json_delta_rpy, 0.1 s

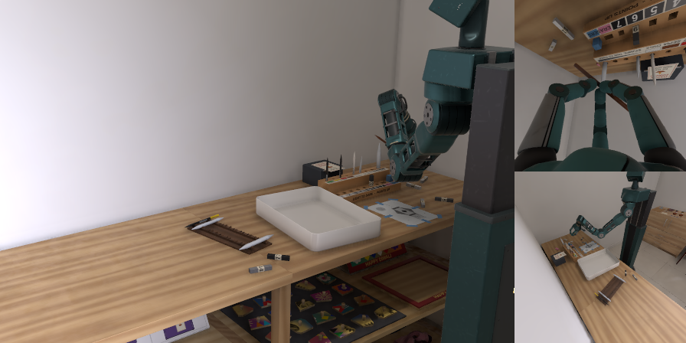R 584 -310 192, 58 -31 -75, 68 68 25, 4, tips 0 -15 152, 7 4 152, -7 4 152. Base. Camera -958 1201 747, 82 -49 -30, -51 -86 0

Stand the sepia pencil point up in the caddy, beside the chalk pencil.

{"arm": {"position": {"x": 8.3, "y": 21.0, "z": -9.0}, "rotation": {"roll": 4.9, "pitch": -4.9, "yaw": -0.6}, "grip": 0.02}}
